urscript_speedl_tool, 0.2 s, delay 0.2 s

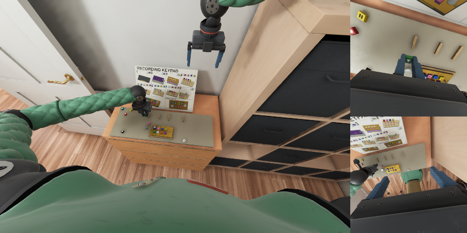R 120 344 494, 0 100 0, 100 0 -10, 110. L -202 729 486, 0 100 0, 99 0 -10, 18. Camera 804, 0 84 54, 100 0 0

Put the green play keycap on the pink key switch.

speedl(in_tool([0.000, 0.000, 0.000, 0.00, 0.00, 0.00]), a=5) # right
rq_move(0) # right
speedl(in_tool([-0.103, 0.066, 0.004, 0.01, 0.00, -1.53]), a=5) # left
rq_move(221) # left
